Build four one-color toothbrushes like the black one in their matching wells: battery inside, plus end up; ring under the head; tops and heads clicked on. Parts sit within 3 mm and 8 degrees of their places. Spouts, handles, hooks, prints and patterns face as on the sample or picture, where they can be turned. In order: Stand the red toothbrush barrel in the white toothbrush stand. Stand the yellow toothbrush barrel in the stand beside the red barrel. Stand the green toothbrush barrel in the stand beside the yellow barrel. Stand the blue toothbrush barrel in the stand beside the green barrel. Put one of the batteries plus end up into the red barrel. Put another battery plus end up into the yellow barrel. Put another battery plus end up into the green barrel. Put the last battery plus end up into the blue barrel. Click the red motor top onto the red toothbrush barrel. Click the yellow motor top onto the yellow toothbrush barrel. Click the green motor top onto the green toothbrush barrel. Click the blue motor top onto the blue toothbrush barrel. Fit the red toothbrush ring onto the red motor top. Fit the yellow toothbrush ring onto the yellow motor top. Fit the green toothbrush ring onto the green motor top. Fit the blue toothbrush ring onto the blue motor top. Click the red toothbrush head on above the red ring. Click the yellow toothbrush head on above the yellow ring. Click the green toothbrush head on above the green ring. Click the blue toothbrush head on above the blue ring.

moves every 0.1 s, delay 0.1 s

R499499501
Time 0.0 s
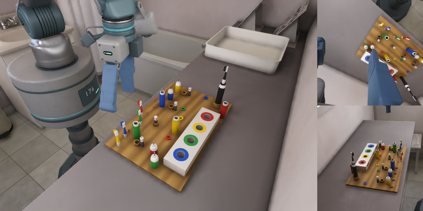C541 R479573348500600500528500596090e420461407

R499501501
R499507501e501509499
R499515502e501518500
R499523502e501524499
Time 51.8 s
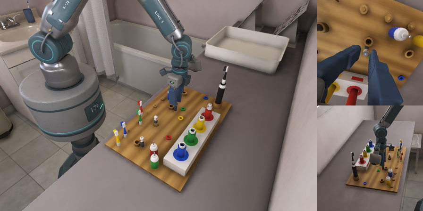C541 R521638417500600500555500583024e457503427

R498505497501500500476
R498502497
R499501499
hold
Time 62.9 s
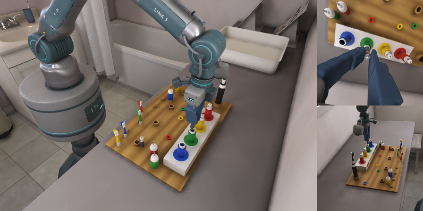C541 R530614363501600504555496583012e454508402

hold
R499499502
hold
hold
R499500501
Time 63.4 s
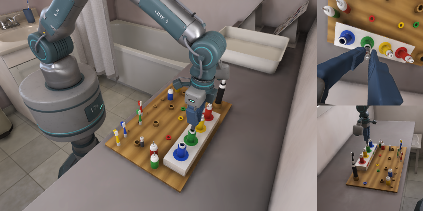C541 R531614363502600504555496583012e454508402

R500502501
R500503501
R500504501
R499504501
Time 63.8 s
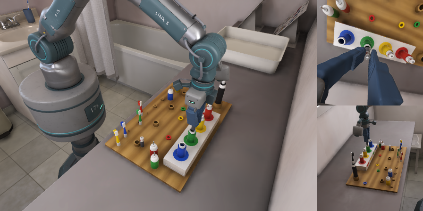C541 R531615363502600504555496583012e455509402

R499504501
R499504501
R499504501
R499504501
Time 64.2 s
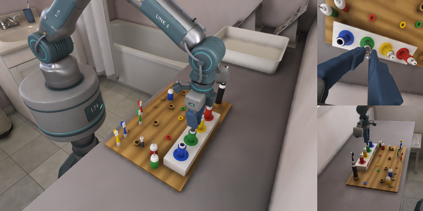C541 R531618363502600504555496583012e455510402

R499504501
R499504501
R499504501
R499504501
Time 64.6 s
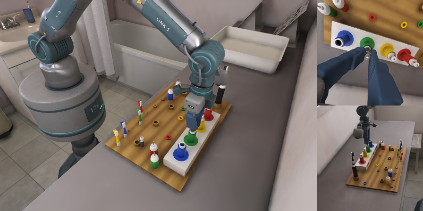C541 R531620363502600504555496583012e456511401

R499504501
R499504501
R499504501
R499504501
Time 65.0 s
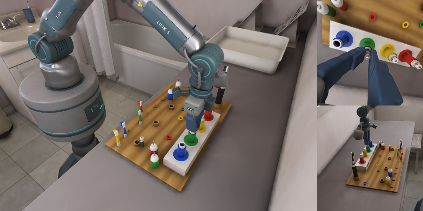C541 R531622363502600504555496583012e456511401

R499504501
R499503501
hold
hold
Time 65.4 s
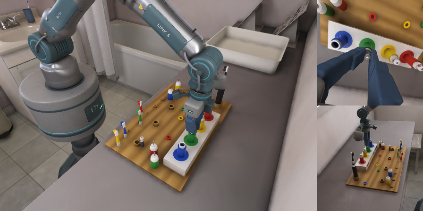C541 R531624363502600504555496583012e457512401

hold
R500498501500500500511
R500497502
hold
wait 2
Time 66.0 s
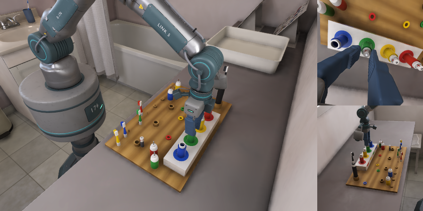C541 R531624363502600504555496583023e457512401

hold
hold
hold
R500497502
R500495503
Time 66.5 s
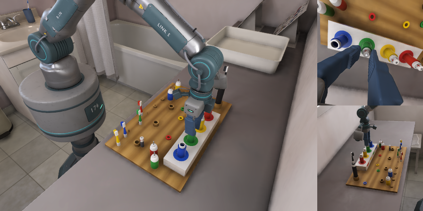C541 R531624363502600504555496583023e457512401

R500491503
R496488502
R485486501
R471487501
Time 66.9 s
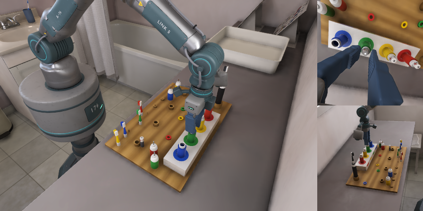C541 R531621364502600504555496583023e456511401

R458494502499500500500
R451502503
R448509503498500501500
R449513502
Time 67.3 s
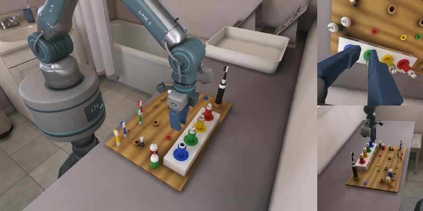C541 R516619364502600503555496583023e447502403

R451516502
R452518502499500501500
R457519503
R465519503499500501500
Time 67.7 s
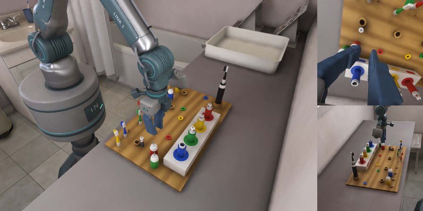C541 R496626364501600502555498583023e438496403

R477517502499500501500
R488512501
R495506501
hold
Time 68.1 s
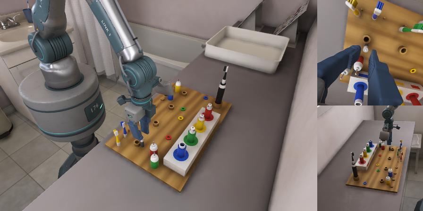C541 R486633365501600500555499583023e437496402

hold
hold
hold
R500506501
R500513501
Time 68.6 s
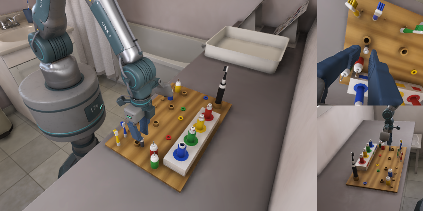C541 R486634365500600500555499583023e437496402

R499515501
R499511501499500500500
R498507500
R498504499500500500477
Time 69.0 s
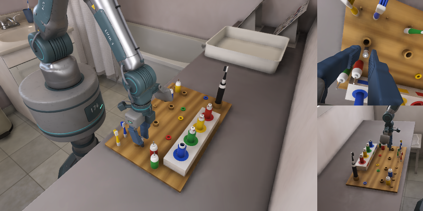C541 R486640365500600500555500583023e440498400

R498503499
hold
hold
hold
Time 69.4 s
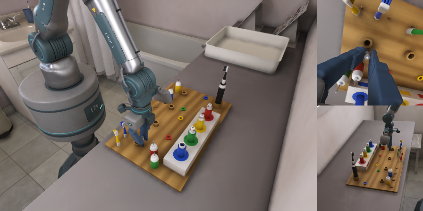C541 R485641364500600500555500583013e440500399

hold
hold
R499493501
R500486501
R502473500
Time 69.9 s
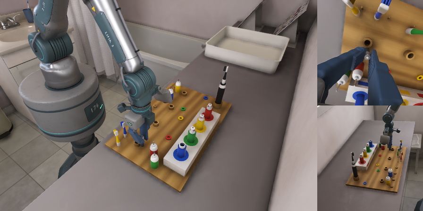C541 R485640364500600500555500583012e440499399

R507463498
R516457493501500499500
R525458488
R533463484502500500500
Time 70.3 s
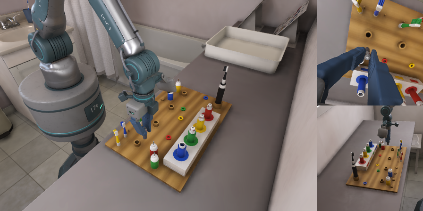C541 R490625362501600501555499583012e435494403

R539468482502500500500
R543475480502500499500
R544482479
R542490479501500499500
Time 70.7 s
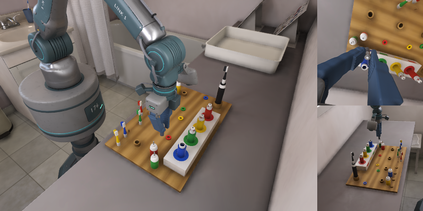C541 R506613354501600504555496583012e439497401

R538497482
R526503488500500498500
R513506494
R504504499
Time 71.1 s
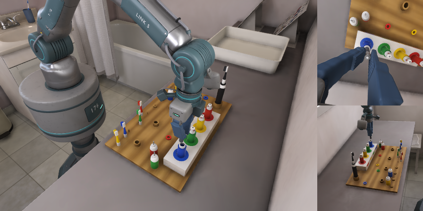C541 R520613347502600505555495583012e448507395

R500501501
hold
R499499501
hold
R499501501
R499503501
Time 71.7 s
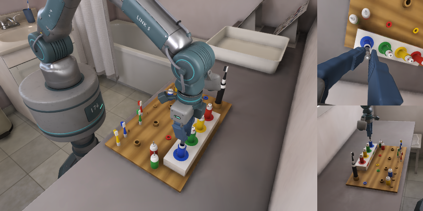C541 R520614347503600504555495583012e449508395

R499504501
R500504501
R500504502
R499504502
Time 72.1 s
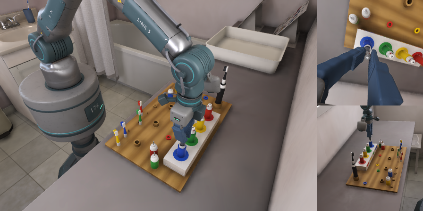C541 R520616347503600505555495583012e449509394

R499503502
R499503501
R499504501
R499504501
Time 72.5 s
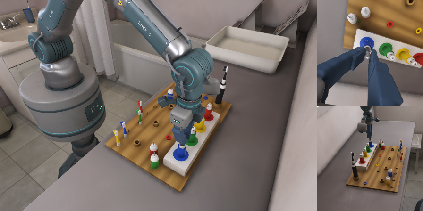C541 R520618347503600505555495583012e450509394

R499504501
R500504501
R499504501
R499504501
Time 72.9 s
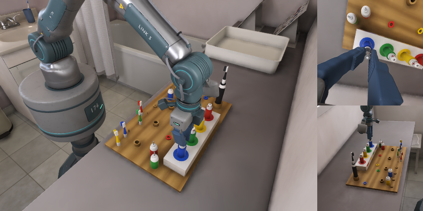C541 R520621347503600505555495583012e451510393

R499503501
R500504502
R500504502
R499503501
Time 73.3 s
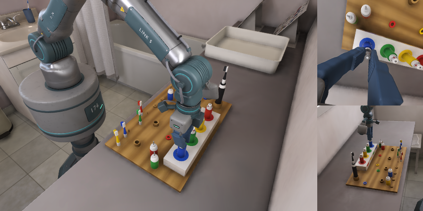C541 R520623347503600505555495583012e451511393

R499501501
hold
hold
hold
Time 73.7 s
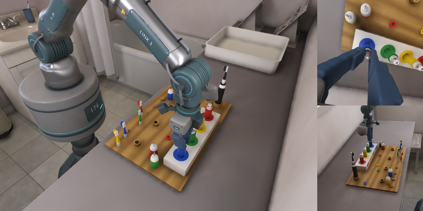C541 R520624347503600505555495583012e452511393

R499498501500500500511
R499497501
hold
R500498502
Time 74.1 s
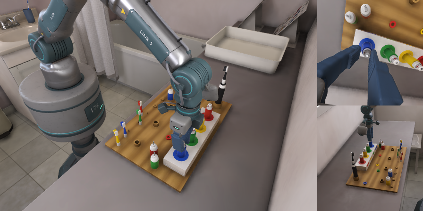C541 R520624347503600505555495583023e451511393

hold
hold
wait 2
R500497502
R501495503
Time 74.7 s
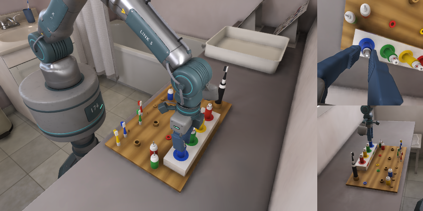C541 R520624347503600505555495583023e452511393

R500491503500501500500
R497487503500502500500
R488483505499506501500
R477483509499511501516
